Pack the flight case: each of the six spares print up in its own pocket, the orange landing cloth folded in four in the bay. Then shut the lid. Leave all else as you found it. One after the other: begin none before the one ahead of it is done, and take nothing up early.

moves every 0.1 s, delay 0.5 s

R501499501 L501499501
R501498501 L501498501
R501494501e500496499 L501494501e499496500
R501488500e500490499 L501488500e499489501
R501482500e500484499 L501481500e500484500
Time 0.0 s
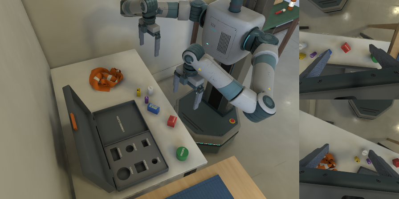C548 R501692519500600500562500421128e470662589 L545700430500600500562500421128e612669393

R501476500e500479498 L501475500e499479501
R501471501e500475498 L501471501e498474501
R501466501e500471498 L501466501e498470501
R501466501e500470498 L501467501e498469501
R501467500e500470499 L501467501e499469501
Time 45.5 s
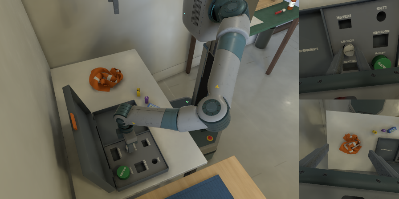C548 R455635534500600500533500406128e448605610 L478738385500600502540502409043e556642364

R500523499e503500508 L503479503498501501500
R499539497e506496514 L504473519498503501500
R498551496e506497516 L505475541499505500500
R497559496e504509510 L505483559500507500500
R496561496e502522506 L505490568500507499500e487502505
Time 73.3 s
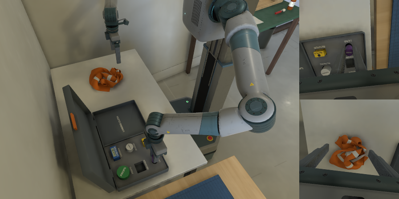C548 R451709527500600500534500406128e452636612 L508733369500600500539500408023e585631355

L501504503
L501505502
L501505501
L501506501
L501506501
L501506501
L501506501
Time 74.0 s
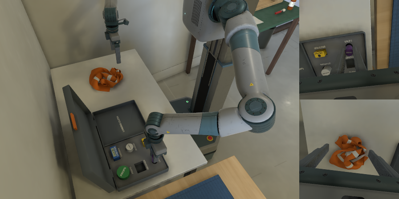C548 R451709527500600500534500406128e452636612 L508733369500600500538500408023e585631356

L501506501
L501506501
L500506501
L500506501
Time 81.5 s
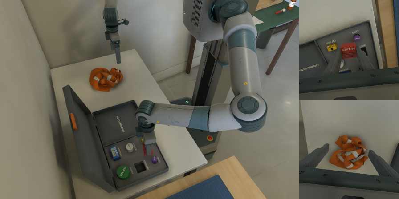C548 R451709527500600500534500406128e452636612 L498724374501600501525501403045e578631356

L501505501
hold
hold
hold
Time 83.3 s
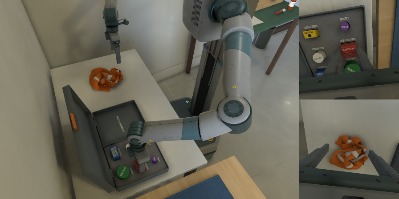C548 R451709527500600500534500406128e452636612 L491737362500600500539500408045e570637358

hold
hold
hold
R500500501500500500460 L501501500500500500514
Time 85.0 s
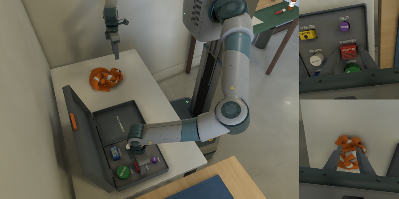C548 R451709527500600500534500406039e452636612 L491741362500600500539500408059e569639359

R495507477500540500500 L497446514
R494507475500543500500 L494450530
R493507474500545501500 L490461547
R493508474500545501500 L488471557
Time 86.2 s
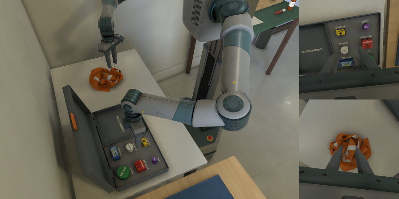C548 R446715510500600500440501420040e450646595 L486715384500600500539500408059e565632358

R494520475499545500500 L486481565
R494528474499544500500 L486481564
R495535478500538500500 L488483559
R496538484500527501500 L490485549e461499524
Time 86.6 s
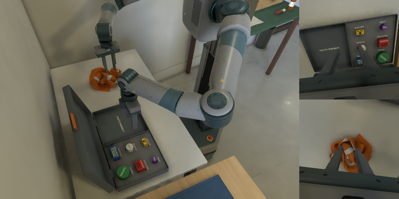C548 R444717502500600501409501460040e451651586 L481709405500600500539500408059e553632362

R498531492500516501500 L493489535
R500519497
L500497509
hold
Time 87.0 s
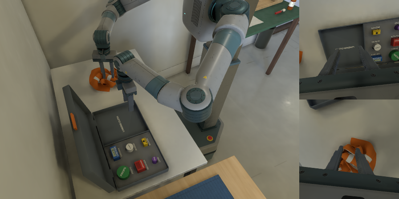C548 R442724493501600500400501510040e453658577 L476703426499600499539500408059e538634369

hold
hold
hold
hold
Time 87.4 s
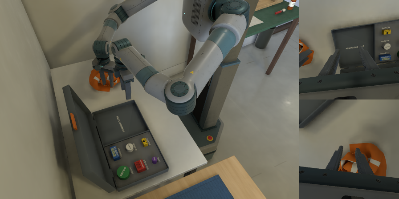C548 R440734489501600500406501534040e457664572 L473700439500600499539500408059e528634375

hold
R501499502
hold
hold
hold
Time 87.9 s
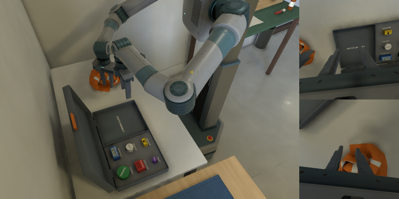C548 R440735489500600500406500534040e457664572 L473700440500600500539500408059e528634375

R500508502500501501500
R501516504
R501523504
R501524503499501500500
R496522503
R492519504500501501500
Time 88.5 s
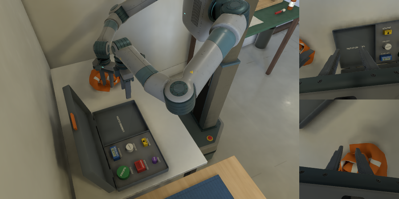C548 R441735489500600500406500534040e457664573 L473700440500600500539500408059e528634375

R489516505
R489514505
hold
R496504503
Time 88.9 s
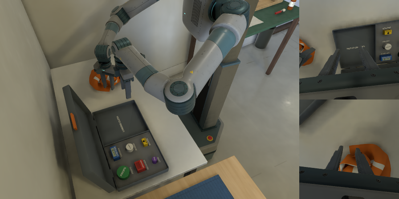C548 R440742490500600500407500535040e458667573 L473700440500600500539500408059e528634375

R499503502
hold
hold
R501503502500500500461
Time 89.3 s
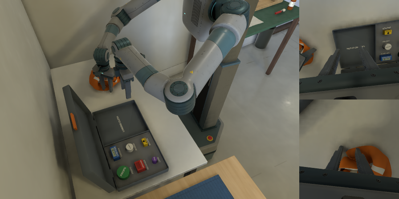C548 R437748491499600500407499536039e459668572 L473700440500600500539500408059e528634375

hold
R502503501
hold
hold
hold
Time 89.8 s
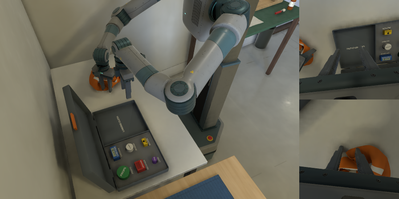C548 R436748491498600501407498536039e459668572 L473699440500600500539500408059e528634375

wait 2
R502501501
R502496501
R502483501
R502468501
R501449500499503500500
R502438501500507499500
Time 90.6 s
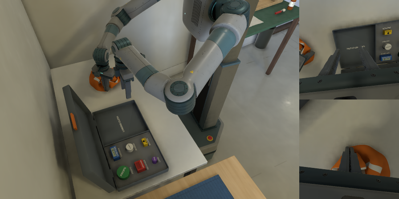C548 R436748491498600501407498536002e459668572 L473699440500600500539500408059e528634375

R502432501500510499500
R503430501500513499500
R503429500500514499500
R503429500500515499500e483465496
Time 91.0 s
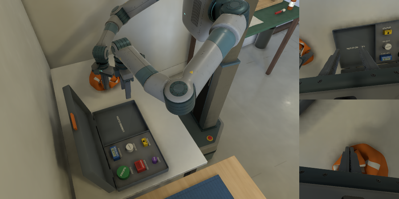C548 R436742491498600500407498536002e458667573 L473700440500600500539500408059e528634375

R504429500500515499500e479451497
R504429501500516499500e477441498
R504429501500516499500e479436499
R503429503500516498500e482433500
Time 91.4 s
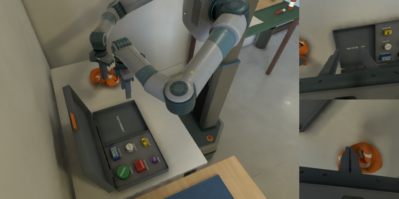C548 R437720491499600500412499547002e454659575 L473699440500600500539500408059e528634375

R503429506500516499500e486434504
R502430512500516499500e489431510
R502433520500516499500e494439519
R501436528500516499500e497438525
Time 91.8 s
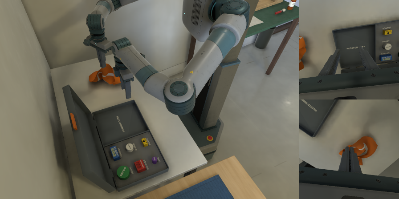C548 R437697491499600499421499561002e448645575 L473700440500600500539500408059e528634375

R500441537500516499500e502448533
R499446544500515499500e505456540
R498451551500515499500e509459545
R498455553500514499500e512463548
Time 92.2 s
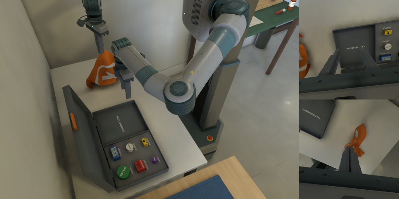C548 R438674493499600499433500575002e442623577 L473700440500600500539500408059e528634375

R499465549500512499500e512473541
R500474540501509499500
R500484525
hold
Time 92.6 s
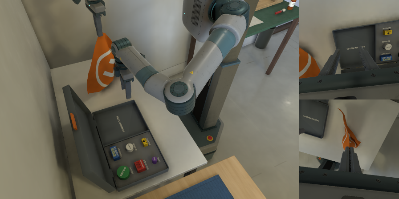C548 R438656505500600499448501585002e442605587 L473700440500600500539500408059e528634375

hold
hold
R501499500
hold
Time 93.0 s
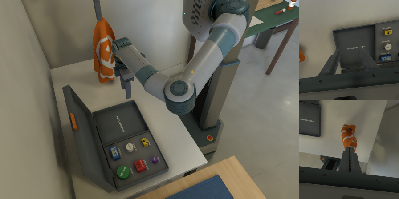C548 R437644520500600499459501591002e446595603 L473699440500600500539500408059e528634375

hold
hold
hold
hold
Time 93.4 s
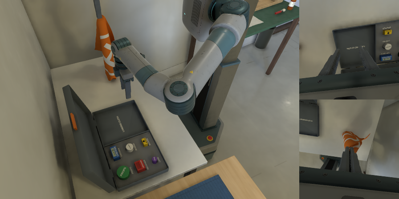C548 R437643522501600500460501592002e447594605 L473700440500600500539500408059e528634375

hold
hold
hold
hold
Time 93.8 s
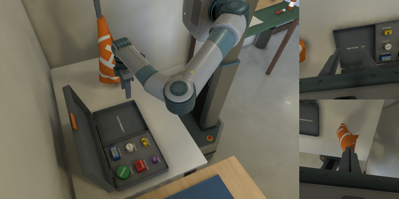C548 R437643522501600500460501592002e447594605 L473699440500600500539500408059e528634375

hold
hold
hold
hold
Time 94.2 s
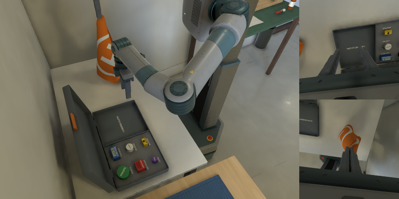C548 R437643522501600500460501592002e447594605 L473699440500600500539500408059e528634375

hold
hold
hold
hold
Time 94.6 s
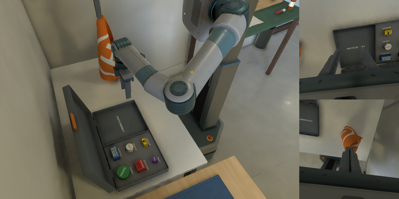C548 R437643522501600500460501592002e447594605 L473699440500600500539500408059e528634375

hold
hold
hold
hold
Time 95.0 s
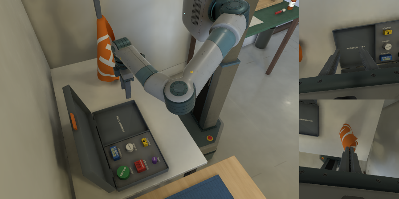C548 R437643522501600500460501592002e447594605 L473699440500600500539500408059e528634375

hold
hold
hold
hold
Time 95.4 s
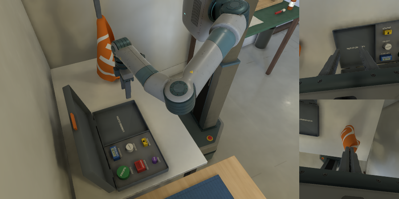C548 R437643522501600500460501592002e447594605 L473699440500600500539500408059e528634375

hold
hold
hold
hold
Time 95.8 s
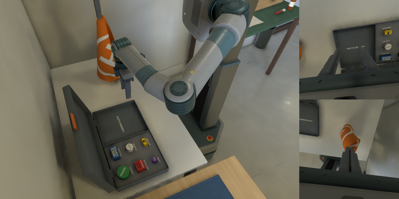C548 R437643522501600500460501592002e447594605 L473699440500600500539500408059e528634375

hold
hold
hold
hold
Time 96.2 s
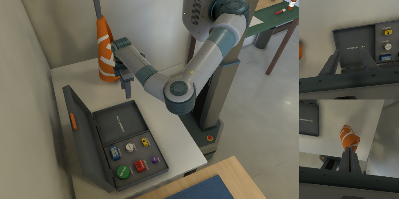C548 R437643522501600500460501592002e447594605 L473699440500600500539500408059e528634375

hold
hold
hold
hold
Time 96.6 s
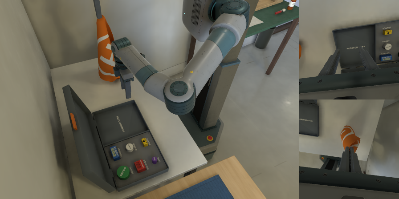C548 R437643522501600500460501592002e447594605 L473699440500600500539500408059e528634375

hold
hold
hold
hold
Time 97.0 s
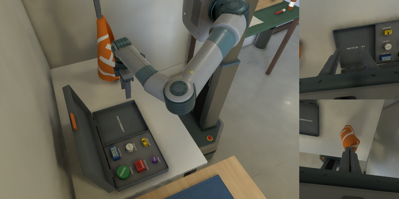C548 R437643522501600500460501592002e447594605 L473699440500600500539500408059e528634375

hold
hold
hold
hold
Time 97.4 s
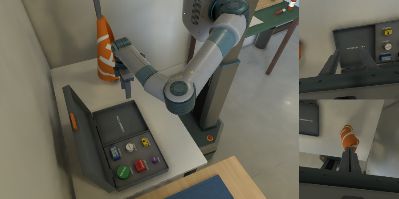C548 R437643522501600500460501592002e447594605 L473699440500600500539500408059e528634375

hold
hold
hold
hold
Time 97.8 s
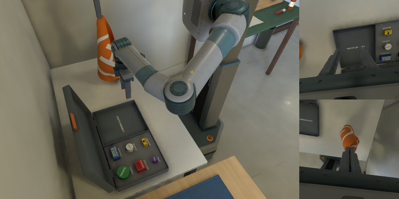C548 R437643522501600500460501592002e447594605 L473699440500600500539500408059e528634375

hold
hold
hold
hold
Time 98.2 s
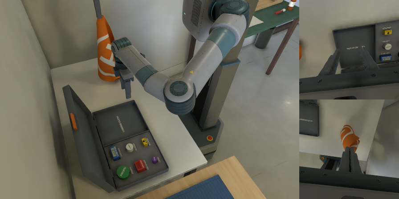C548 R437643522501600500460501592002e447594605 L473699440500600500539500408059e528634375

hold
hold
hold
hold
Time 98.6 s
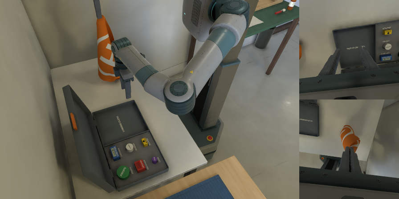C548 R437643522501600500460501592002e447594605 L473699440500600500539500408059e528634375

hold
R502498501501491499500e500496498
R503498502502480497500e500490495
R503497502504467494500e500484491
R504496503506459493500e499481485
R503496504507454493500e500476481
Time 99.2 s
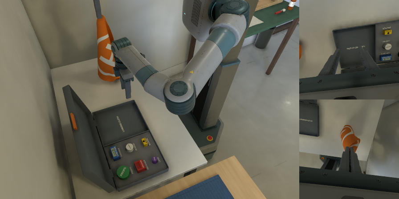C548 R437643522501600500460501592002e447594605 L473699440500600500539500408059e528634375

R503496504508452494500e501471478
R502496505509452495500e503466477
R501496505510452497500e504466475
R500496505511452498500e506465476
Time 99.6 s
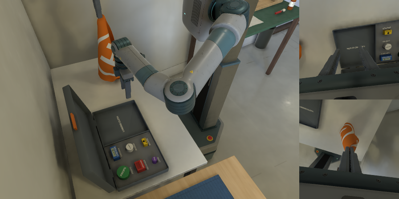C548 R437643523506600504435500576002e447589602 L473699440500600500539500408059e528634375

R499496505511451499500e505471477
R498496504511451501500e507470479
R497496504511451502500e507475484
R497496504511451504500e506481489
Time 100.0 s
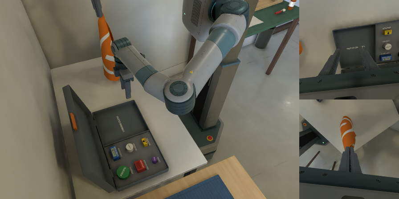C548 R437642524507599516407500537002e448582598 L473699440500600500539500408059e528634375

R496495503510452505500e504489496
R496495501509452506500e503494502
R496496500508452507500e503497508
R496496499507452508500e503499515
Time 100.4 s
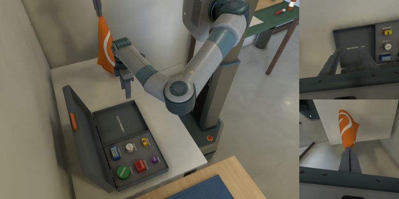C548 R437641525495596528401499483002e450571591 L473699440500600500539500408059e528634375

R496495498506452509500e504501523
R497495496505452510500e504505530
R498495495503452510500e506508538
R499495495502457509500e505515540
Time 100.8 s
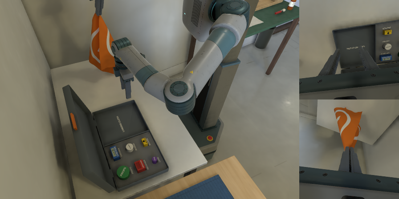C548 R435640526472591530425499434002e452566589 L473700440500600500539500408059e528634375

R500496496501464508500e504519539
R500497498500477506500
R500498499500488503500
R501498499
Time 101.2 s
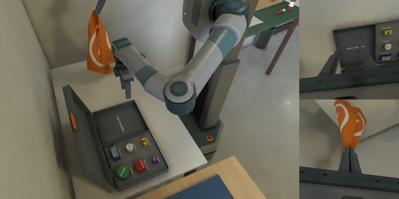C548 R433639524448585511478499402002e454566599 L473700440500600500539500408059e528634375

hold
hold
hold
hold
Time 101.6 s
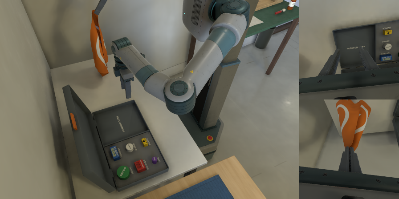C548 R433638523441581494509500400002e455570608 L473699440500600500539500408059e528634375

hold
hold
R501499500
hold
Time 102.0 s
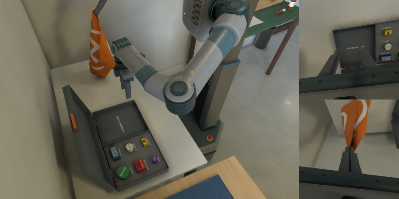C548 R433638523441581493511500401002e455570609 L473700440500600500539500408059e528634375

hold
hold
hold
hold
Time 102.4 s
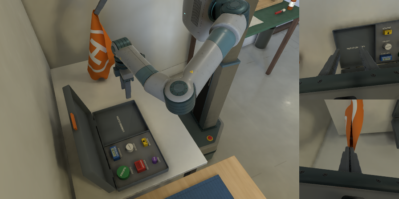C548 R433638523441581493511500401002e455570609 L473699440500600500539500408059e528634375

hold
hold
hold
hold
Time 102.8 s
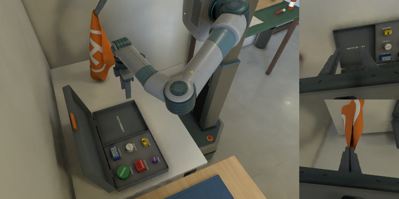C548 R433638523441581494511500401002e455570609 L473699440500600500539500408059e528634375

hold
hold
hold
hold
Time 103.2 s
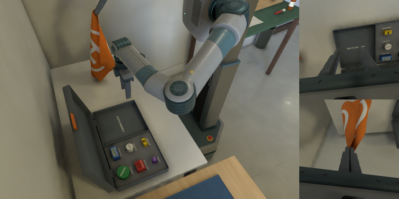C548 R433638523441581494511500401002e455570609 L473699440500600500539500408059e528634375

hold
hold
hold
hold
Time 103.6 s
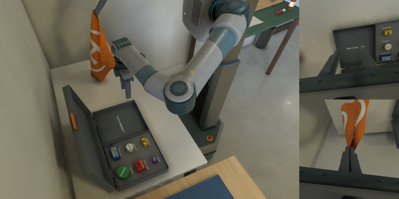C548 R433638523441581494511500401002e455570609 L473699440500600500539500408059e528634375

hold
hold
hold
hold
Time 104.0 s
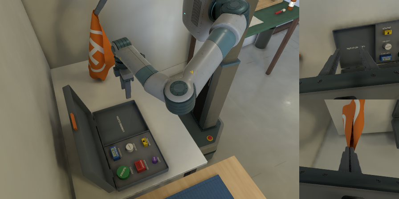C548 R433638523441581494511500401002e455570609 L473699440500600500539500408059e528634375

hold
hold
hold
hold
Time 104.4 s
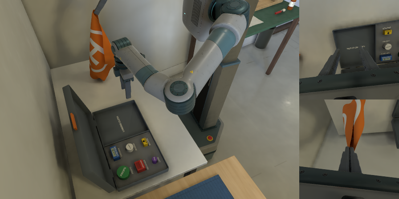C548 R433638523441581494511500401002e455570609 L473699440500600500539500408059e528634375

hold
hold
hold
hold
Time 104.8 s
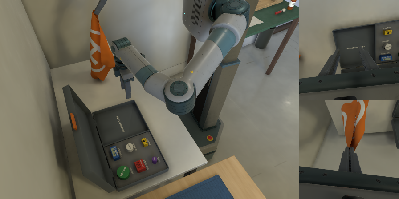C548 R433638523441581494511500401002e455570609 L473699440500600500539500408059e528634375

hold
hold
hold
hold
